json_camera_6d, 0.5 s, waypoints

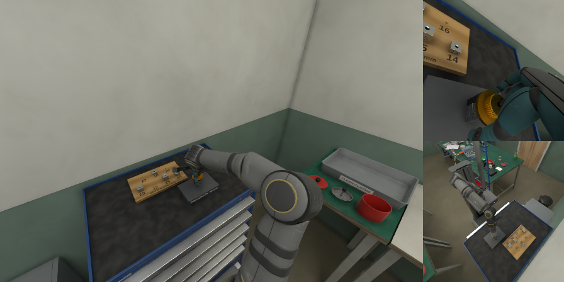R -64 159 735, 0 86 51, -2 -51 86, 42, tips 12 1 104, 13 75 105, 6 37 62. Base. Camera 605, 0 -85 -53
{"arm": {"position": [-0.064, 0.159, 0.735], "rotation": [-1.000, 0.015, -0.015, -0.020, -0.510, 0.860], "gripper": 0.042, "thumb": [0.012, 0.001, 0.104], "index": [0.013, 0.075, 0.105], "middle": [0.006, 0.037, 0.062]}, "base": [0.000, 0.000, 0.000]}

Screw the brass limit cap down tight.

{"arm": {"position": [-0.063, 0.158, 0.734], "rotation": [-0.269, 0.507, -0.819, -0.963, -0.142, 0.229], "gripper": 0.040, "thumb": [0.013, 0.004, 0.104], "index": [0.013, 0.075, 0.105], "middle": [0.006, 0.037, 0.062]}, "base": [0.000, 0.000, 0.000]}
